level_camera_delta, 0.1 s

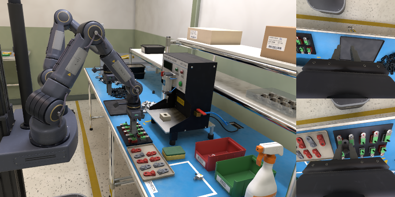R -50 556 1071, 0 100 0, -32 0 95, 21. L -220 469 1396, 0 100 0, -34 0 94, 30. Base. Camera 622, 2 34 94, 100 -5 0

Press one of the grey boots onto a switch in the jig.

R484501516500497501479 L500500500 B500500500
